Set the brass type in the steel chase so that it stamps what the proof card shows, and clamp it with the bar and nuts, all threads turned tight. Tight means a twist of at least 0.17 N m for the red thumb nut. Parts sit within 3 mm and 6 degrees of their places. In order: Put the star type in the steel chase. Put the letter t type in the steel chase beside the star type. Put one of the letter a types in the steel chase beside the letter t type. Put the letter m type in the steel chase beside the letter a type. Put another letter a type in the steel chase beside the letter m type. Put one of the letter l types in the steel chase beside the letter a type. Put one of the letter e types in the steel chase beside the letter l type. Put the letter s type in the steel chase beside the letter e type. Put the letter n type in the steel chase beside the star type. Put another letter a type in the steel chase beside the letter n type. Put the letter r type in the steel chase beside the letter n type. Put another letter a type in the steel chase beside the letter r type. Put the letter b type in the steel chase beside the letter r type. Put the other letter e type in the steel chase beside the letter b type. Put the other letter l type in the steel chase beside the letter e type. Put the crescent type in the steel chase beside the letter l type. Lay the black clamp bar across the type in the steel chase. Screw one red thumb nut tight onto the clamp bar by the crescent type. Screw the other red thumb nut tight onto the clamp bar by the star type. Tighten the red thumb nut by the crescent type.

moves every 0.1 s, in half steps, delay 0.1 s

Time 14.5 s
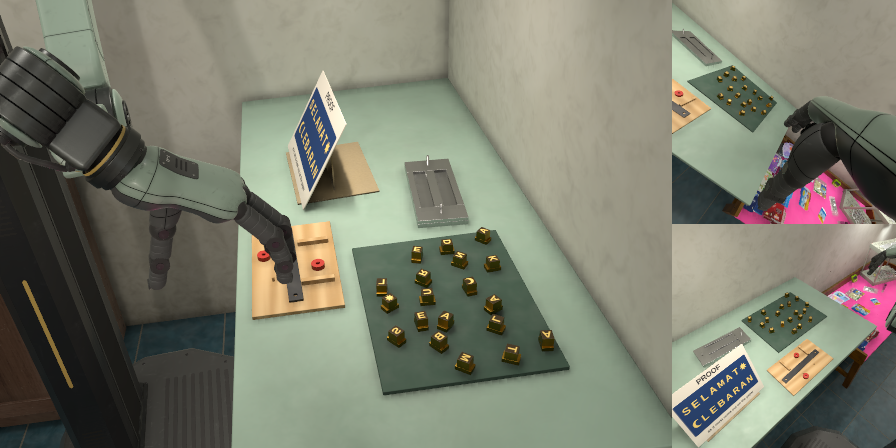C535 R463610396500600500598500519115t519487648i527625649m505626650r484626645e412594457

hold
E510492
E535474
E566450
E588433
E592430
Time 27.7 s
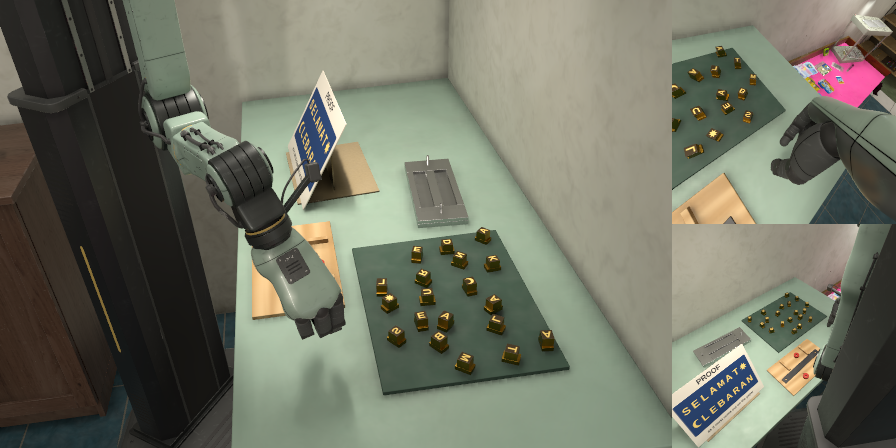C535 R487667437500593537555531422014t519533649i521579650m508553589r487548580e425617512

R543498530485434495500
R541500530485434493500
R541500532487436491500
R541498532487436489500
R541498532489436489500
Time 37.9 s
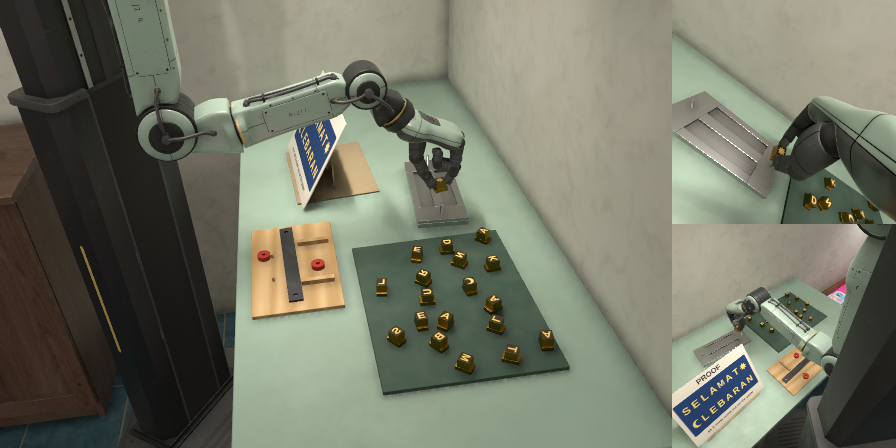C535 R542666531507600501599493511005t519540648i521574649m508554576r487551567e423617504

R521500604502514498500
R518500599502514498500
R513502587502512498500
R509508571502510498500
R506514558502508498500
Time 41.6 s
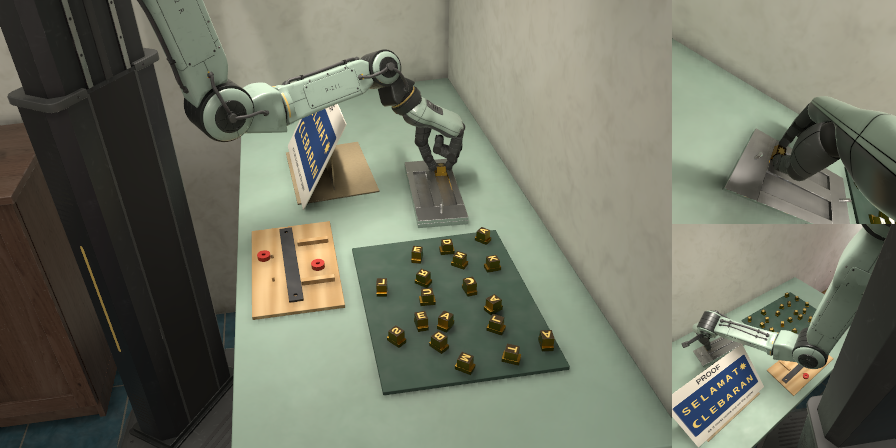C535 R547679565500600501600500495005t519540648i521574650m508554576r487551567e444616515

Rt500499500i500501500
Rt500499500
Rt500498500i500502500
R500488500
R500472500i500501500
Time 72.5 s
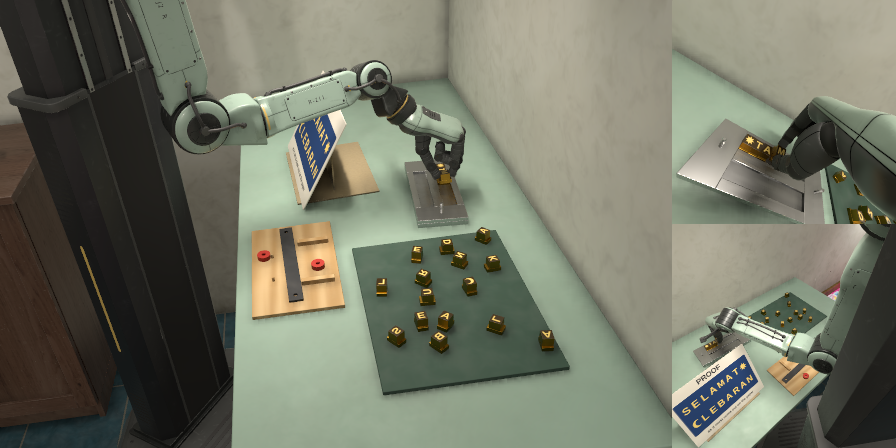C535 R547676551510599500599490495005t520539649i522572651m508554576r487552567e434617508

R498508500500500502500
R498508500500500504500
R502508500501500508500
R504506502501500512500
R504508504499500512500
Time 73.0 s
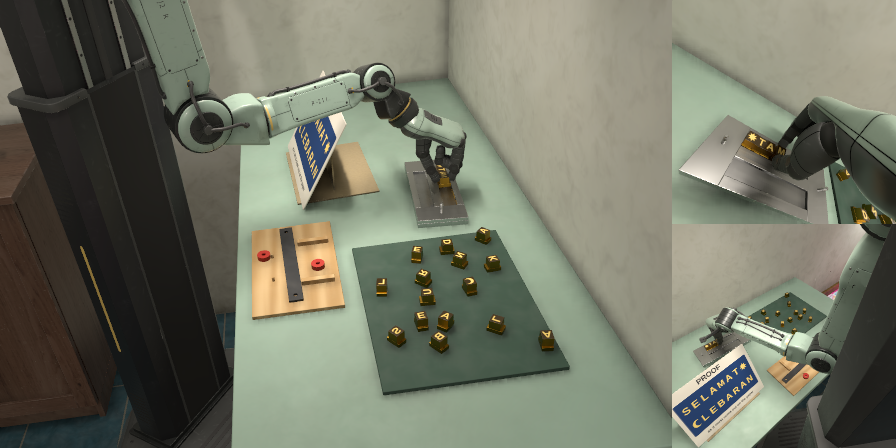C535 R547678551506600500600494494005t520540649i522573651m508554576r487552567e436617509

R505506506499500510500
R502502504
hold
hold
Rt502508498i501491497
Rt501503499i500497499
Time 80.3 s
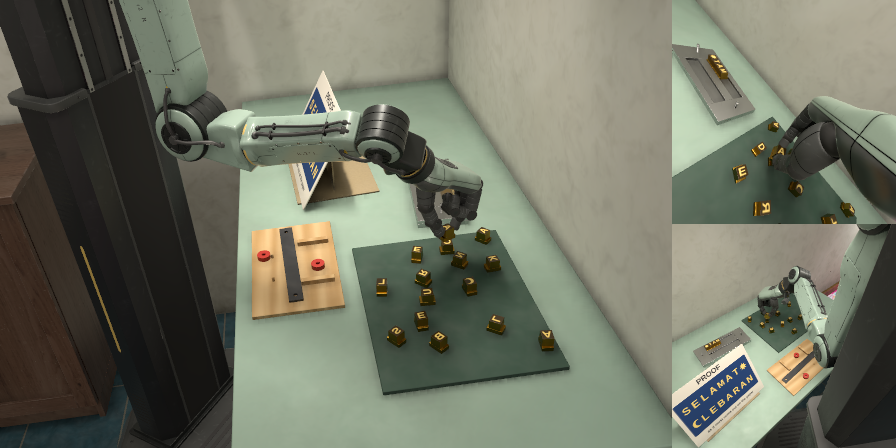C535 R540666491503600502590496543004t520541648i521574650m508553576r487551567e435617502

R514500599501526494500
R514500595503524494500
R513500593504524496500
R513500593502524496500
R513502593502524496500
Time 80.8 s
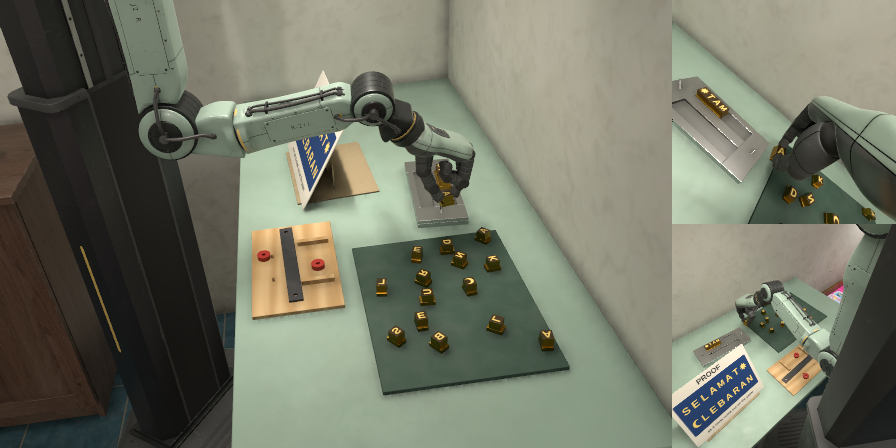C535 R543666518507600502598493520004t520541648i521574650m508553576r487551567e425617505

R513502593502522496500
R513504591502522496500
R512508581502520496500
R511514565502516498500
R507520546502512500500
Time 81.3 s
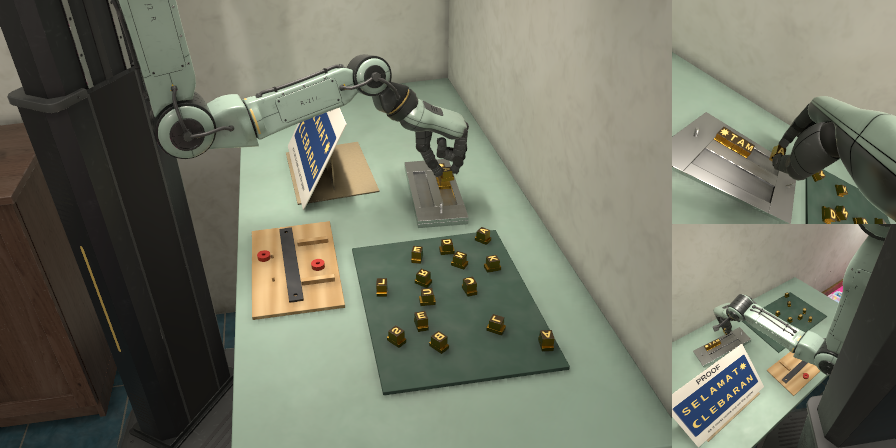C535 R547668542511599500599489499004t520541648i521574650m508553576r487551567e430617506

R504522524502506500500
R501518506
R500508500
hold
Rt500508498i501490497m500501500
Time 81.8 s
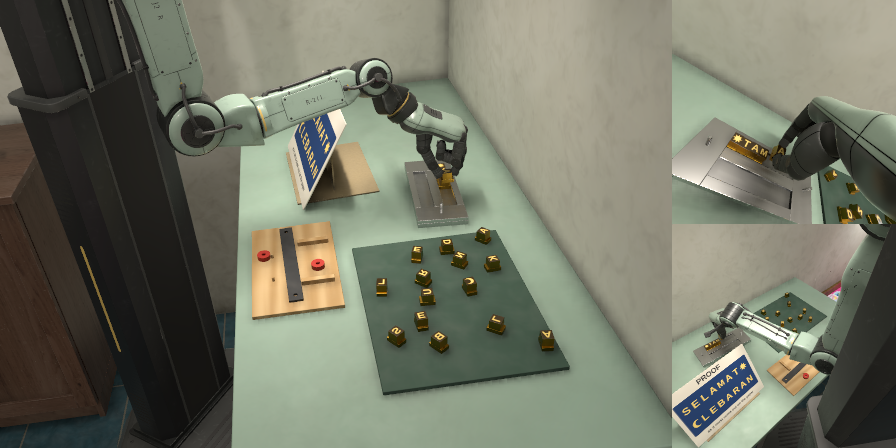C535 R547672546511599500599489495004t520541648i521574650m508553576r487551567e433617507

hold
R498502500
R498504500
R500508500
R500510500
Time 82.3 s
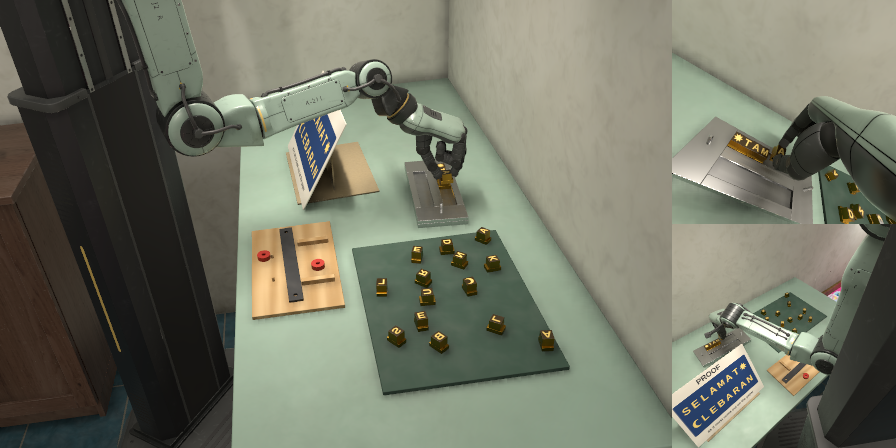C535 R547673546511599501599489495004t519540648i521573650m509554576r487551567e432617507

R500510500
R500510502
R500510502
R500510500
R498508500
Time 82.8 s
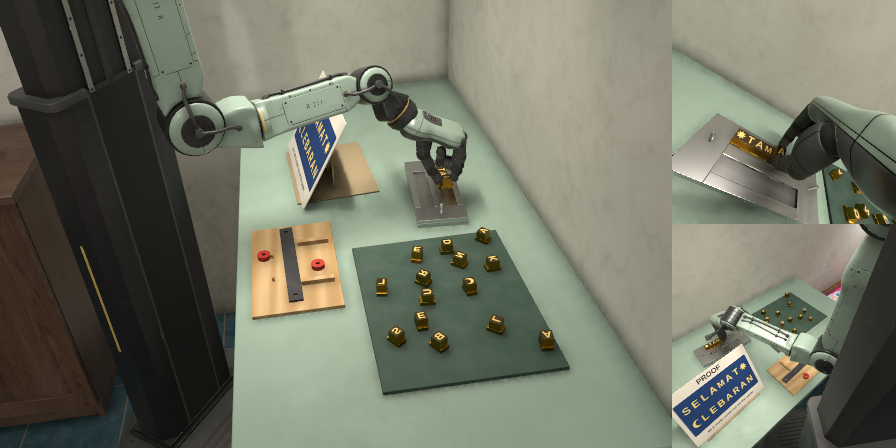C535 R547676547511599501599490495004t519540648i521573650m509554576r487551567e433617507

R496506500500500502500
R498506500499500508500
R504506500499500512500
R506508501501500512500
R504508504501500510500
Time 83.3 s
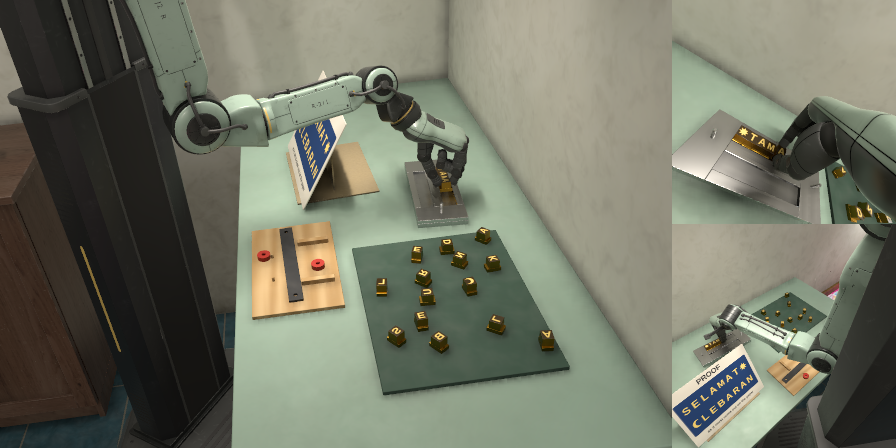C535 R547678547504600500600496495004t519540648i521574650m509554576r487551567e435617508

R502504504499500506500
R500502502
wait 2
Rt501504499i501495499
Rt501500500i500500501
Rt500499500i500501500
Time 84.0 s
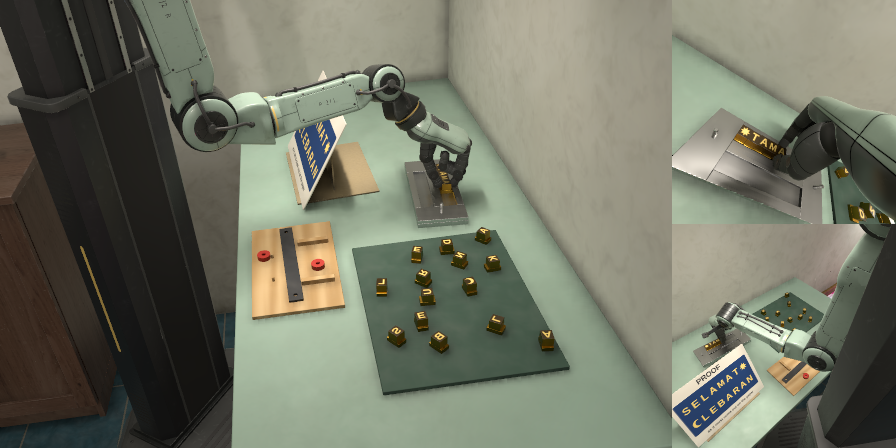C535 R547679547501600500600499495005t519540648i521574650m509554576r487551567e438617509

hold
Rt500499500i500501499
Rt500499500
Rt500496500i499504500
hold
Rt501496500m500500502r500499503
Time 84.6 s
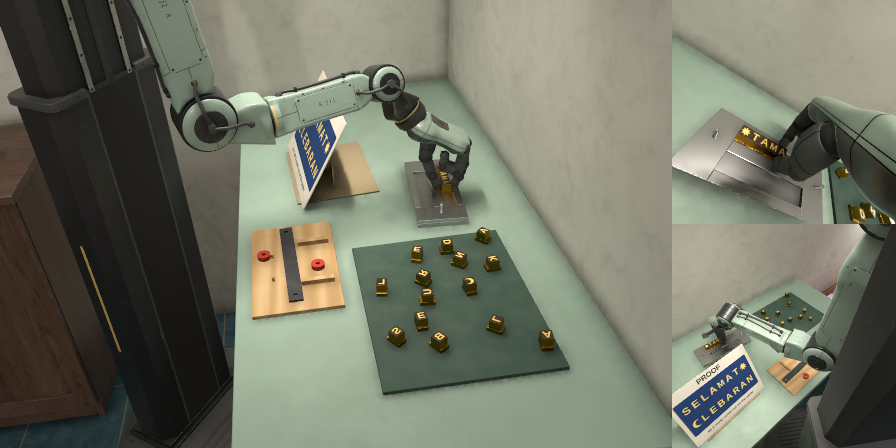C535 R547679547501600500600499495009t519537649i521576650m509554576r487551567e438617509

Rm500501505r500499506
R500492500m500499505r500499506
R500478500m499499509r500499507
R495464490500496500500r500499506
R488454477500488500500m499501504r500499505
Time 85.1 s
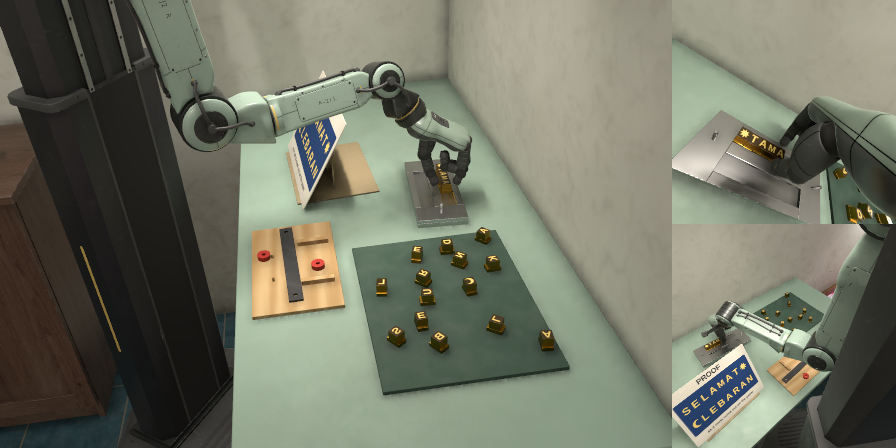C535 R547677547501600500600499495014t519533648i520579650m508553582r487550574e438617509

R478458458498478500500m500500503r500499503
R470470441496468500500
R465480431494464501500m500500502
R465488429496462498500m500500502
R465494431496462498500
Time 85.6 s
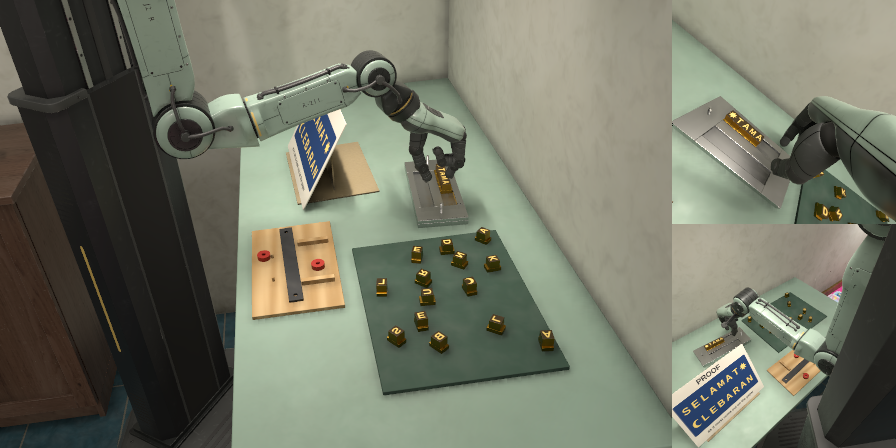C535 R541667535501600497598499518014t519533649i520580650m508553588r487548579e428617505

R465498433494464499500
R465500431494464499500
R465500431496464498500
R465502429496462498500
R465502427494462499500
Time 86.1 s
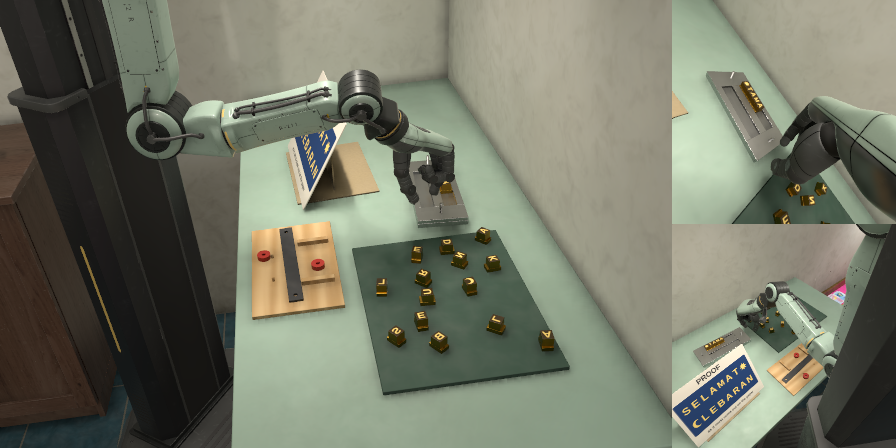C535 R532666515506600495586498552014t519533649i520580650m508552590r487548579e420617506

R462502423494460499500
R460502420496458498500
R457502416496456498500
R455502414494454499500
R457502414494454499500
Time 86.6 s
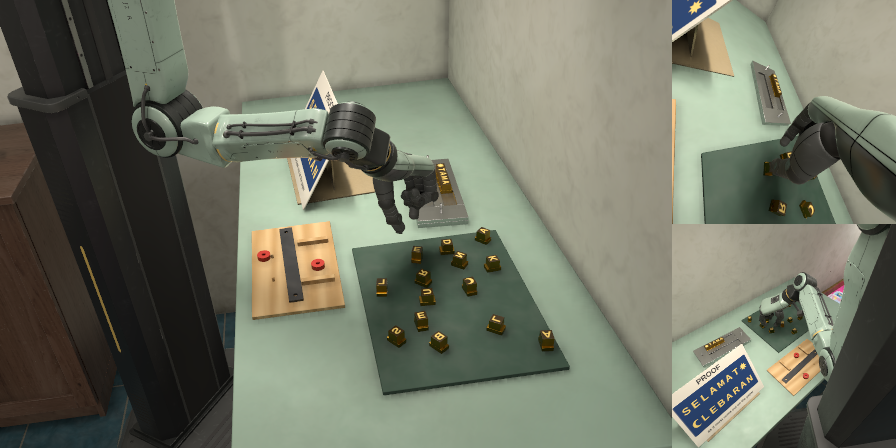C535 R522666494512599495559497581014t519533649i520580650m508552590r487548579e424617507

R462506421496458500500
R467508431498464500500
R472512443496470500500
R477514456496476500500
R485520473498486502500
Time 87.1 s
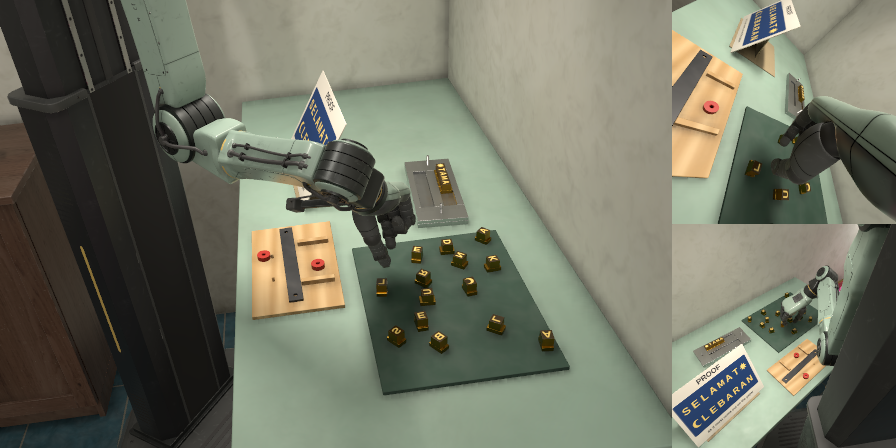C535 R512668473519598498525497597014t519533649i520580650m508552590r487548579e434617500

R495522488498494504500
R500514496
hold
hold
R498508500
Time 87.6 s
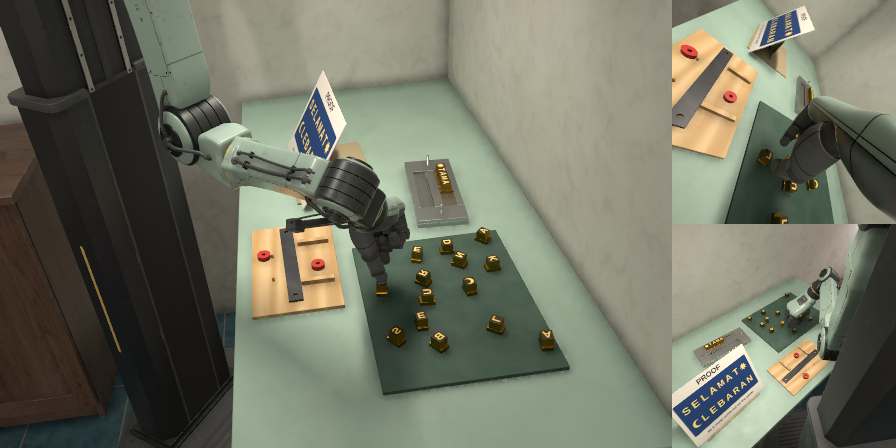C535 R510672470518598499519498598014t519533649i520580650m508552590r487548579e437617498

R496518500
R496526500
R496528500
R498526500
R500518502t500501500i500498500
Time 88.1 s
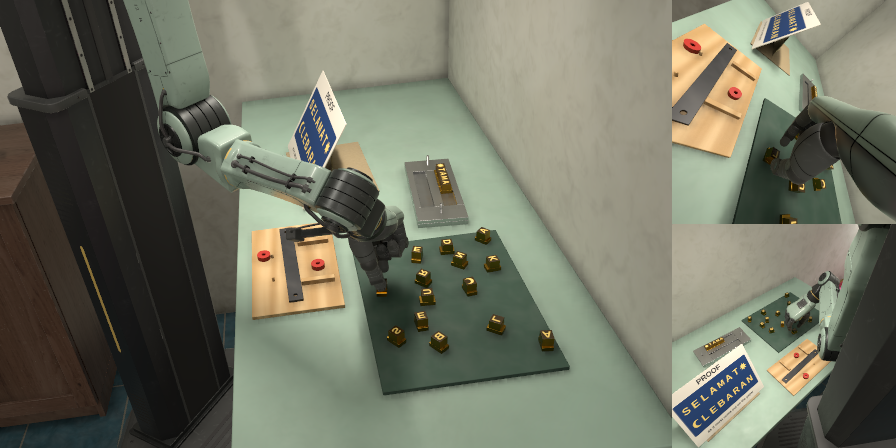C535 R510677470517598499519498598014t519533649i520580650m508552590r487548579e436617498

R500510502t500505500i501494500
R500506500t500508500i501491500
Rt500509500i501494500
Rt500499500i501494500
Rt500502499i500496499m500500499
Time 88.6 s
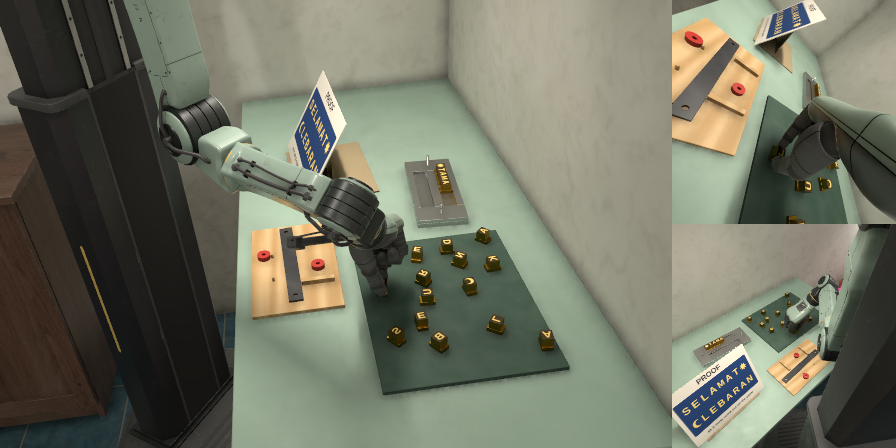C535 R510680470517598498519498598006t519538649i521573651m508552590r487548579e436617498

Rt501506498i501492497m500500497r500501497
R500502500t501511497i501491496m500499496r500500496
Rm500500496
R500498500t501511497i501491497m500500496r500500497
R500484500m500500496r500500497
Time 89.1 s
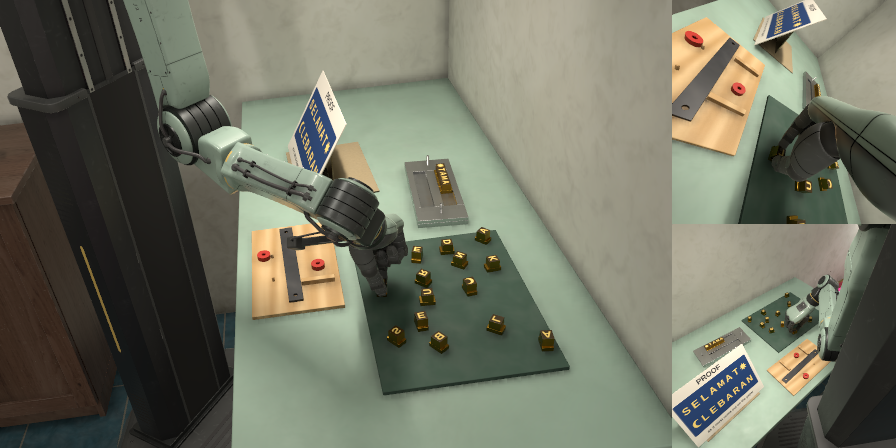C535 R510680470517598498519498598005t519538648i521572650m508552585r487548576e436617498

R502468502m500500496r500500497
R509454509500506500500m500500496r500501497
R518448520500512500500m500500496r500501497
R538458542502524500500
R559474564504538500500m500500497r500501497
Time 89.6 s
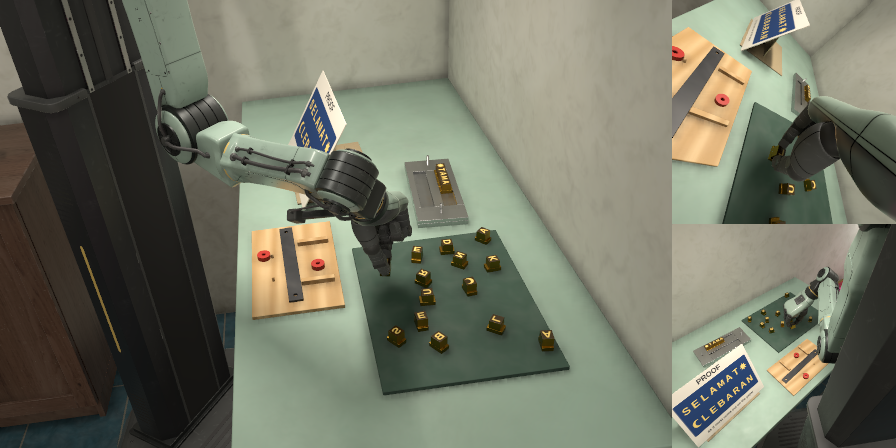C535 R513669473517598497526499597005t519539648i521572650m508553579r487550571e435617499

R568486578504546498500
R567492584504548496500m500501498
R561496584504548496500r499502499
R556498581504548496500
R550500577503544494500
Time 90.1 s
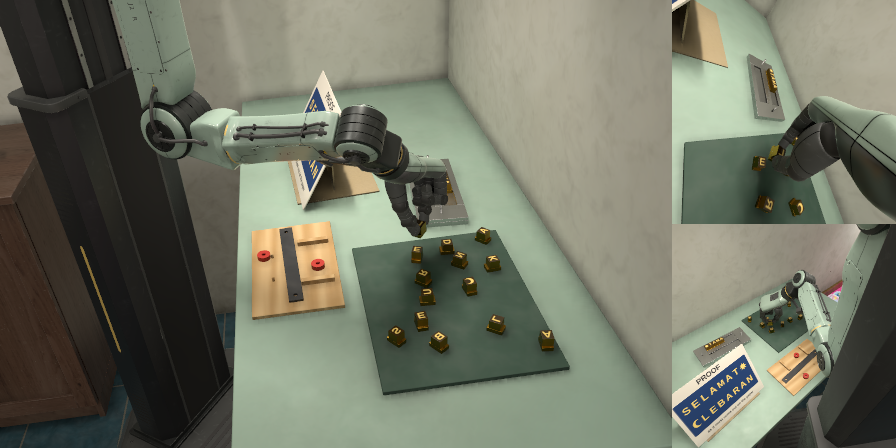C535 R530666495515599492564497577005t519539648i521572650m508554576r486551568e428617506

R541500572503542494500
R535500569503540494500
R530500563503536494500
R528500559502534496500
R526500560502532496500
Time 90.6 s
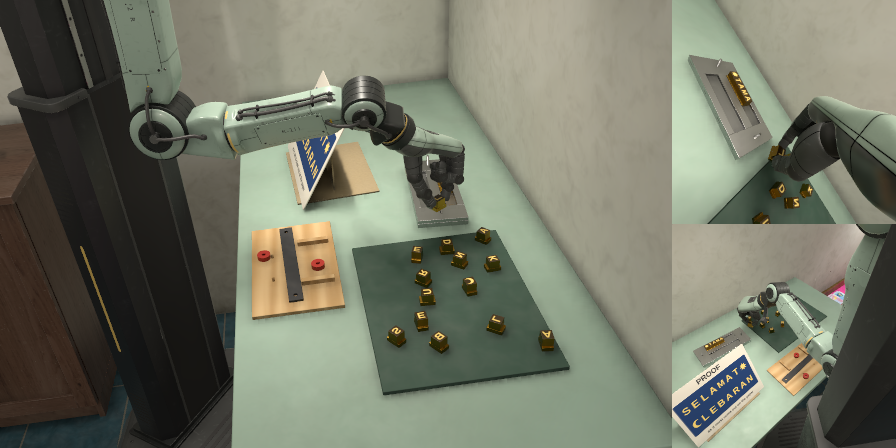C535 R540666514514598489588493547005t519539648i521572650m508554576r486552568e422617506

R522500560502532496500
R518500558502532496500
R520500558502532496500
R518502560502532496500
R514506561502532496500
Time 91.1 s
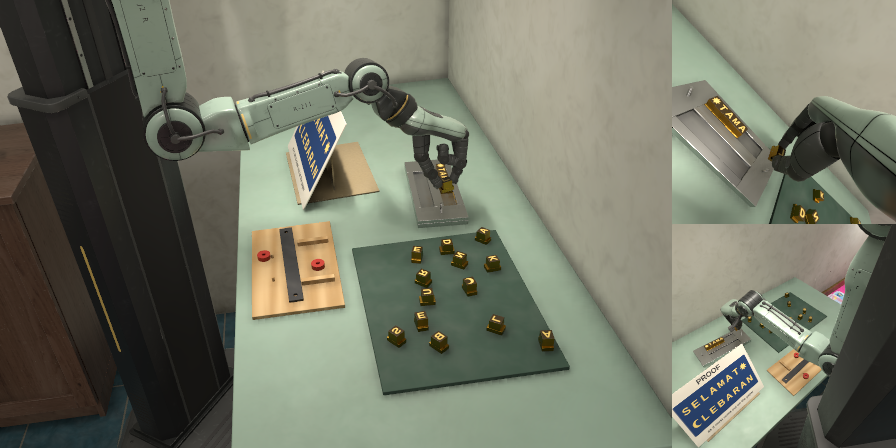C535 R545667530512598485598490517005t519539648i521572650m508554576r486552568e426617504

R512510555500530498500
R509516545500524498500
R505520530502516498500
R501522512
R500514502
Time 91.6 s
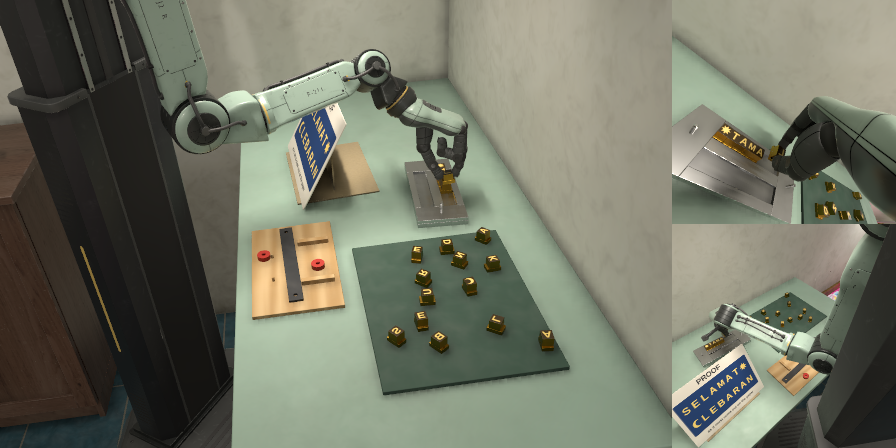C535 R547671542511598483599488495005t519539648i521572650m508554576r486552568e434617508

R500504500
hold
hold
hold
R498504498
R498508498
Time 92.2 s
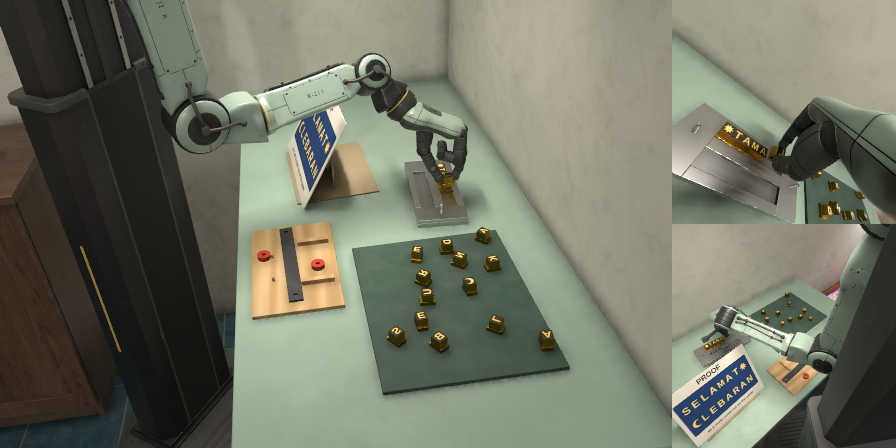C535 R547672542511598483599488495005t519539648i521572650m508554576r486552568e435617508

R500510500
R500510502
R500510502
R500510500
R500510500
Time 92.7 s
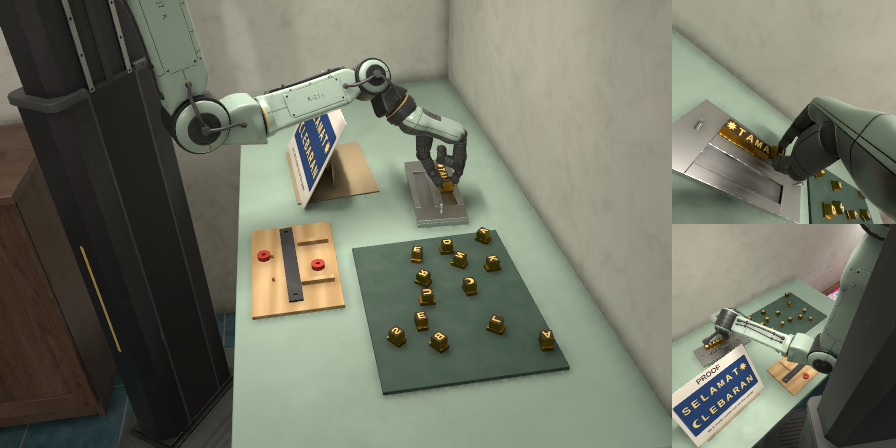C535 R547675542511598483599488495005t519539648i521572650m508554576r486552568e435617508

R498510500
R496508500500502502500
R498506500499502506500
R502506502499500512500
R504508504499500514500
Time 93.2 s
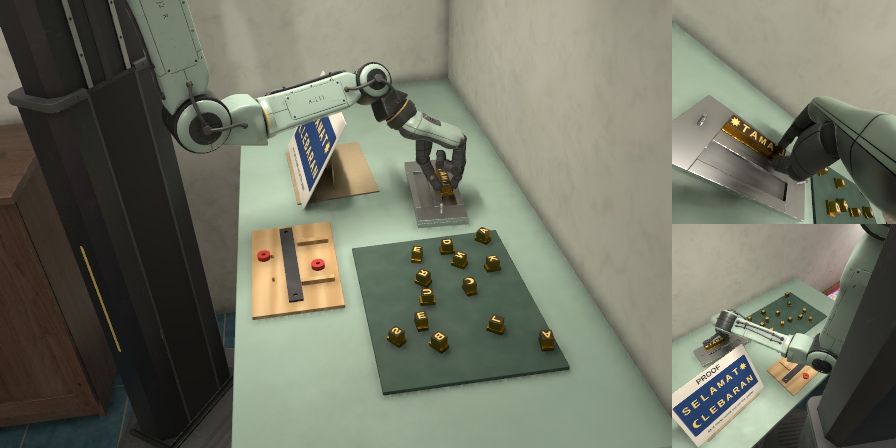C535 R547677542509598483599490494005t519539648i521572650m508554576r486552568e436617509

R504510504501500512500
R504506504
R500502502500500502500
hold
hold
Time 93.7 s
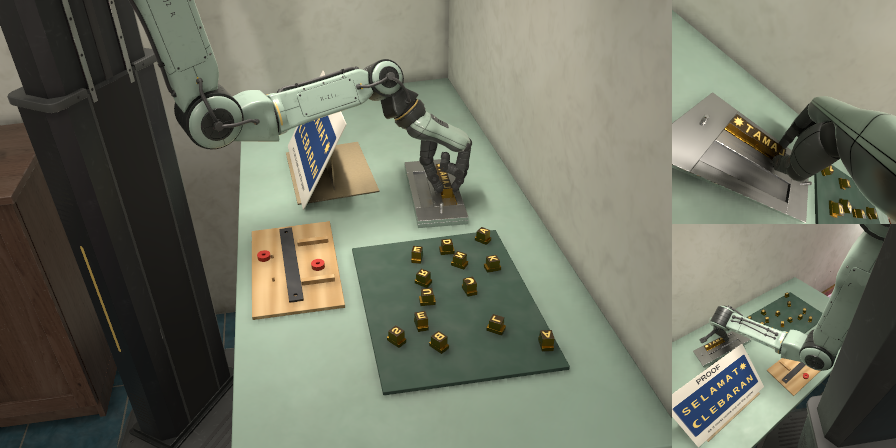C535 R547679543501599483600498495005t519539648i521573650m508554576r486552568e440616511

Rt502508498i501491498
Rt501503499i501496499
Rt500499500i500501500
hold
Ri500501500
Rt500499500
Rt500498500i499502500
Rt500496500i499504500
hold
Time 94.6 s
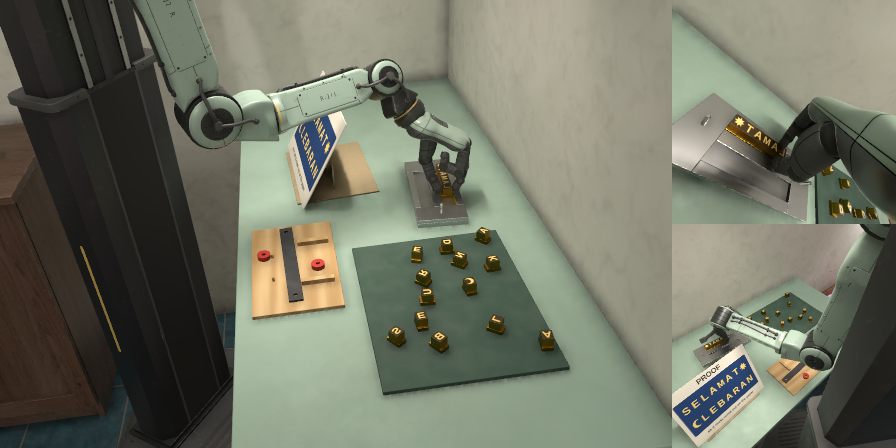C535 R547679543501599483600498495009t519537648i521576650m508554576r486552568e440616511

Rm500500502r500498505
Rm500499509r501497508
R500488500m500499506r501497508
R500472498r500499506
R497460486500506500500m500499505r500499504
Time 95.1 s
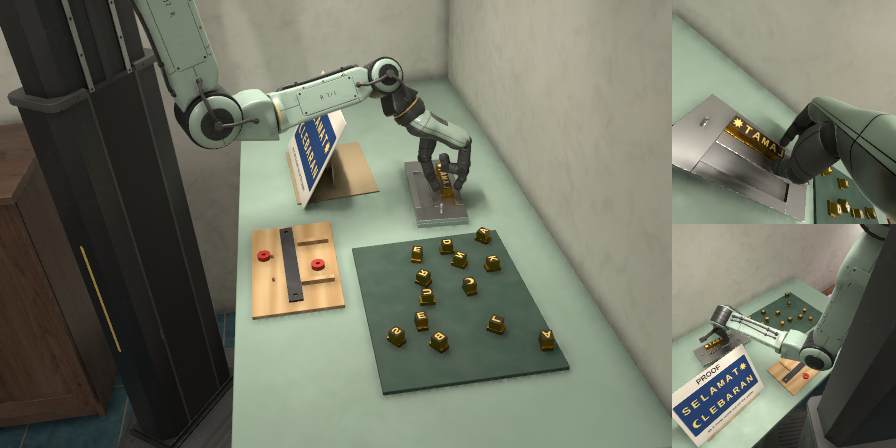C535 R547677543501599483600498495013t519534648i520579650m508552583r487549576e440616511

R493452469502514500500
R484458443504524500500r500500502
R478470418504534502500m500501502
R472482402504540502500m500501502
R471490396504544500500
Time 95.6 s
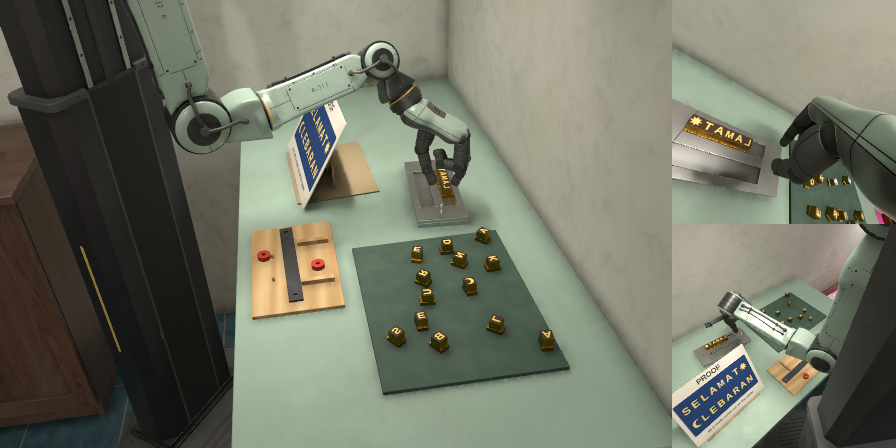C535 R544667528498599487596499473012t519534648i520579650m508552588r486549580e436617508

R471498394502546498500
R471500396502546498500
R469502397504544500500
R471500396504544498500
R469500395502546498500
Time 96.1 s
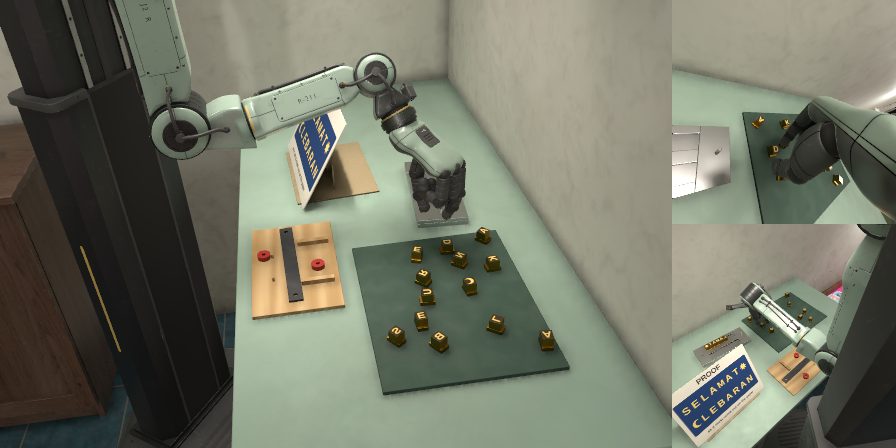C535 R536666500495600494577500436013t519534648i520579650m508552589r486549580e429617505

R469502395502546498500
R471502396500544496500
R469500397500544496500
R469500397500544496500
R472502400500544496500
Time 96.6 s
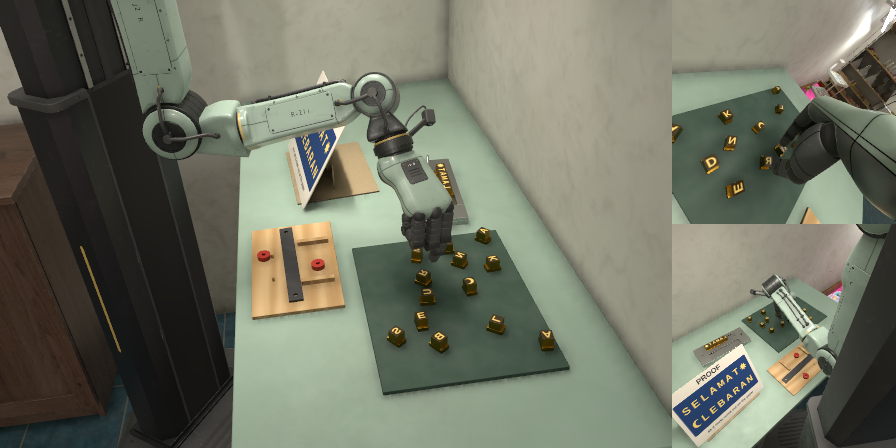C535 R528666471497600499544501410013t519534648i520579650m508552589r486549580e427617505

R475504412500540496500
R478506424500534498500
R482510438498526498500
R485516449498522498500
R491520469498514498500
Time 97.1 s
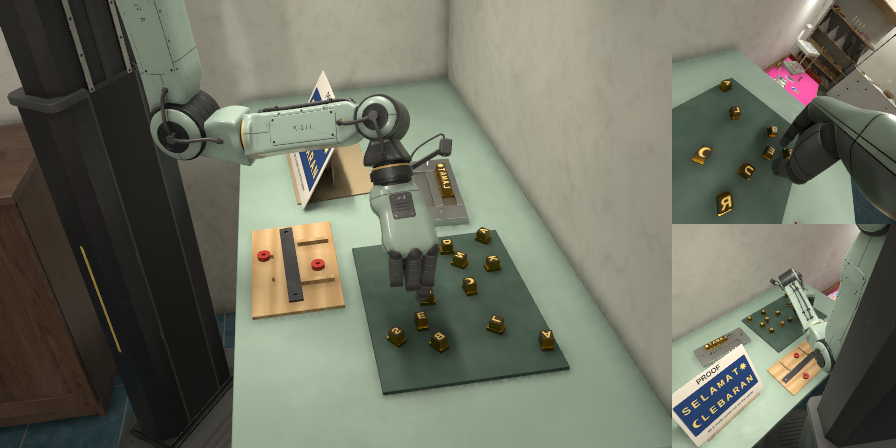C535 R522668450500600501513501401013t519534648i520579650m508552589r486549580e432617504

R496520484498506500500
R499514494
hold
hold
hold
R506508501
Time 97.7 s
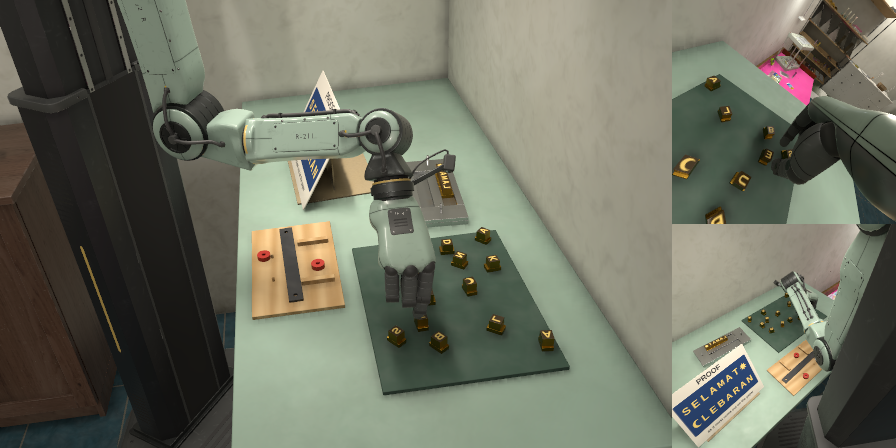C535 R522672447500600500509500400013t519534648i520579650m508552589r486549580e433617504

R512518501
R512524501
R508526501
R502524500
R500518500t501501501i501497500
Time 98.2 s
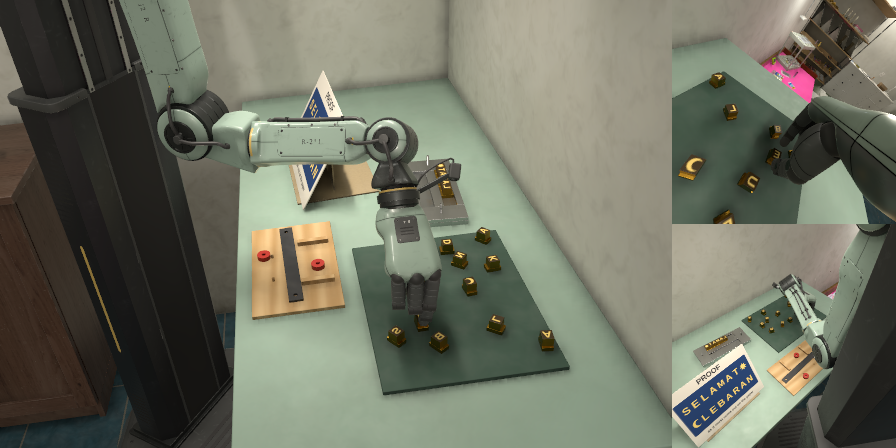C535 R524677447500600500509500400013t519534648i520579650m508552589r486549580e435617503

R500512500t501504501i501494500
R500506500t501508500i501494500
Rt500506500i500494500
Rt500501499i500498499
Rt500504498i500495498m500500499r500500499
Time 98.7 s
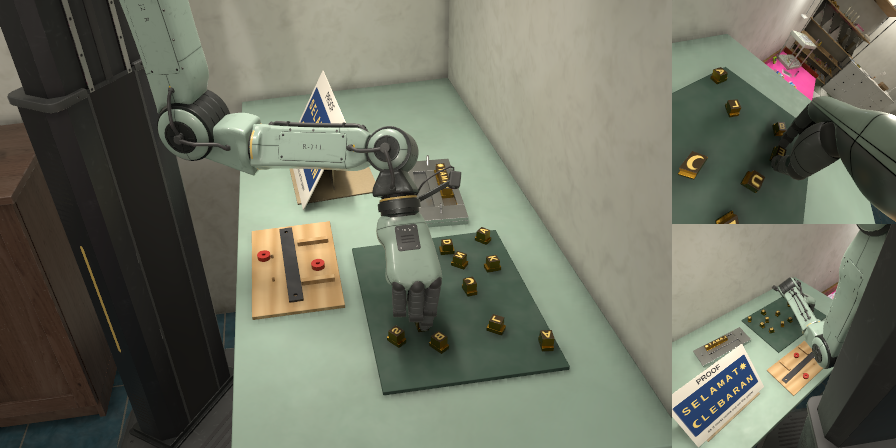C535 R524680447500600500509500400006t520538649i521574651m508552589r486549580e435617503

R500502500t501509497i502492497m500500496r500500496
Rt501511497i502490497
Rm500500496r500500496
R500496500m500500496r500500497
R500484500m500500496r500500497
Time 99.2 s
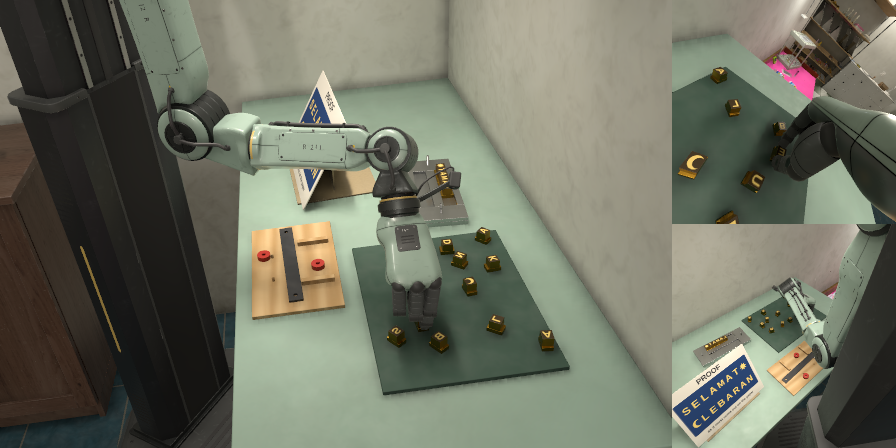C535 R524680447500600500509500400004t520539648i522572650m508552585r486549576e435617503

R500468502m500500496r500501497
R504452516500494500500
R510446535500484500500m500500496r500501497
R519458566498470500500
R525474592496458498500m500501497r500501497
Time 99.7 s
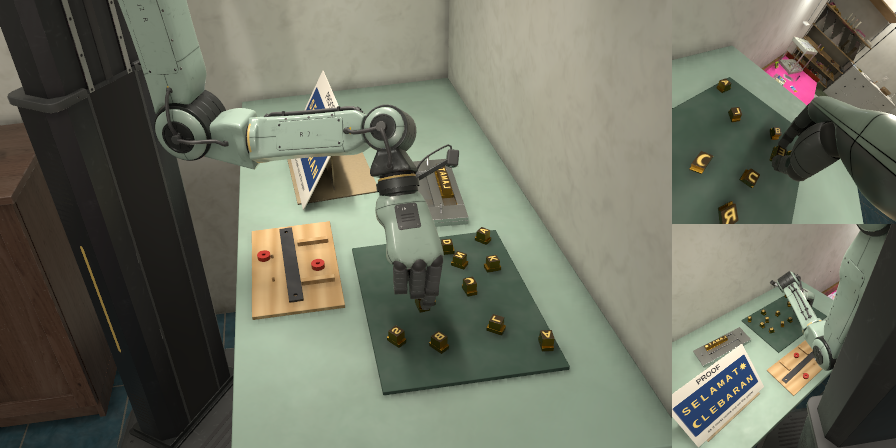C535 R525670451500600500514500401004t520539648i522572650m509553580r486550571e433617504

R529488606496452498500
R531496609498450498500
R531500609500450498500m500501499r500501499
R531500607500450498500
R529500610500448496500
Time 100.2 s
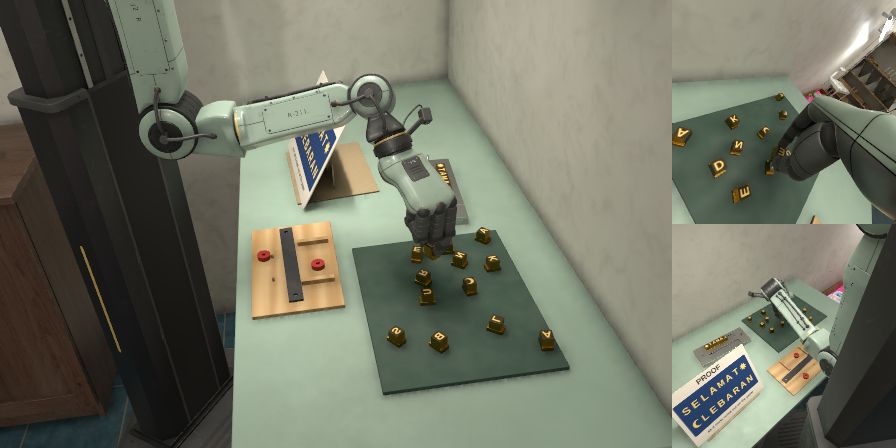C535 R532666479502600496555496417005t520539648i522572650m509554576r486551568e425617505

R529500610500448496500
R531500607502450496500
R531500609502450496500
R531500607502450496500
R531502603502452496500
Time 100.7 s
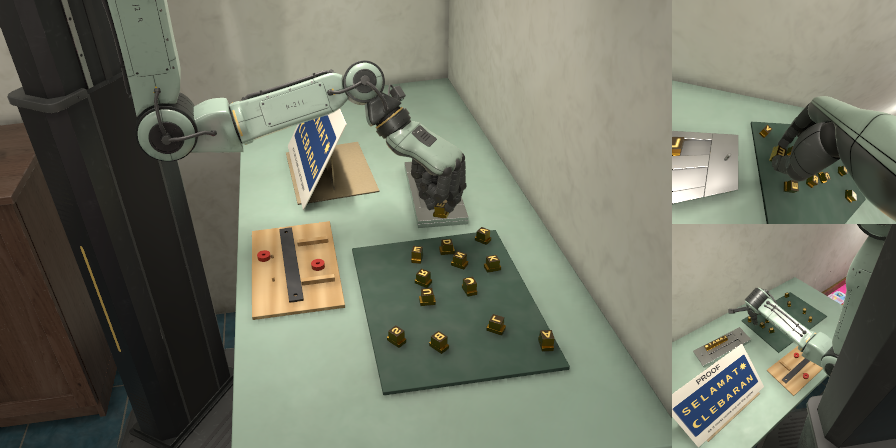C535 R540666509507600496587492452005t520539648i522572650m509554576r486552568e424617504

R528504594502456496500
R522508582502462498500
R519512566502470498500
R515518549502476498500
R509522529504484498500
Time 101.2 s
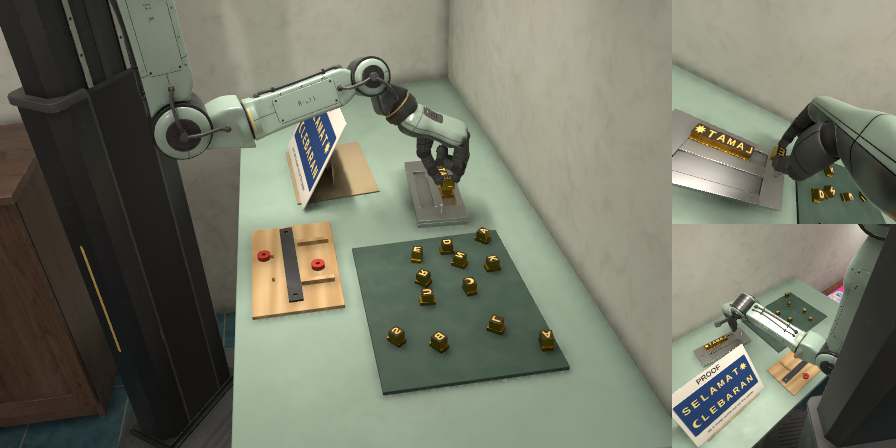C535 R546668533510599499599490488005t520539648i522572650m509554576r486552568e429617505

R503522514
R500514504502498500500
hold
hold
hold
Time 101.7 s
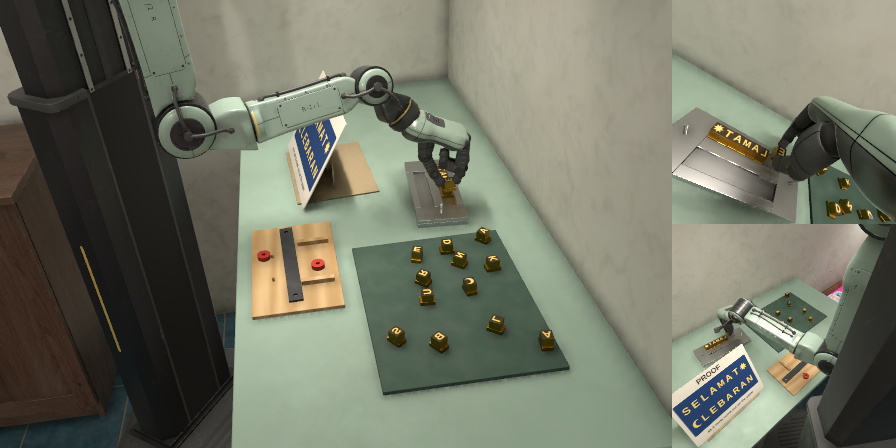C535 R547672538511599501599489495005t520539648i522572650m509554576r486552568e430617506

R500504500
R500508500
R500510500
R500510500
R500510500
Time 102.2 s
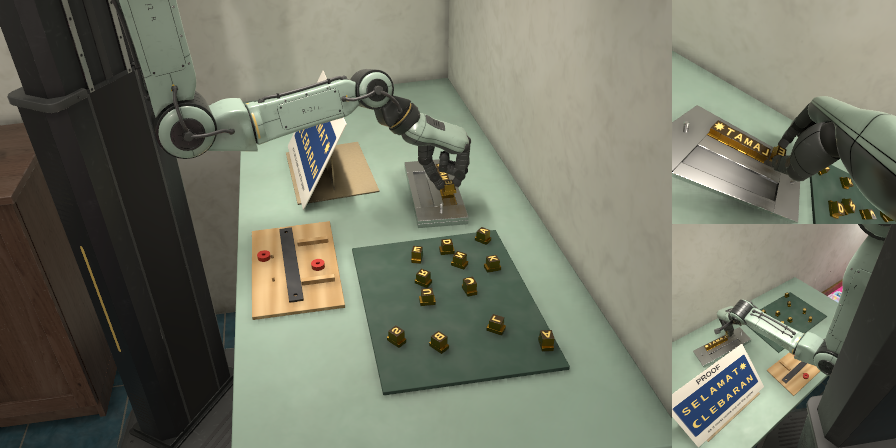C535 R547674538511599501599489495005t520539648i522572650m509554576r486552568e430617506

R500508502t502510498
R500508502
R500510500
R498508500500500502500
R498506500500500504500
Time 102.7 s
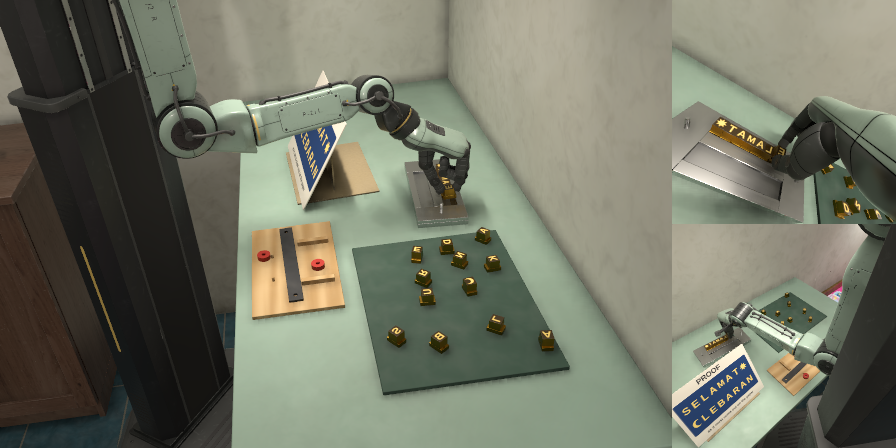C535 R547677538510599501599490495005t520539649i522572650m509554576r486552568e430617506

R500508500499500510500
R504508502499500514500
R506506503499500512500
R504506504501500508500
hold
